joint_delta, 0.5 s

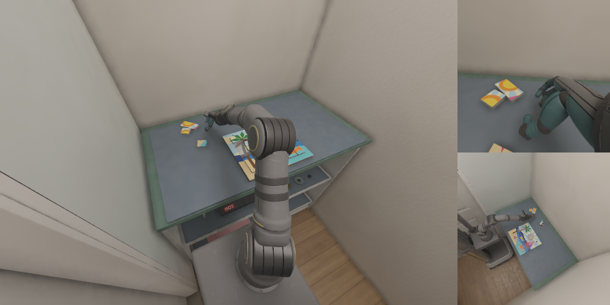R joints 27 35 18 88 48 19 -20, 650 -38 60, 25 56 -79, 91 -41 1, 26, tips 13 13 90, 13 66 91, 6 36 63. Torso joints 473. Base. Camera 11 126 584, 61 -28 -74, -41 -91 0

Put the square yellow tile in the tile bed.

R355613400225254730452503t500497500i500502500m500500500 B500500500
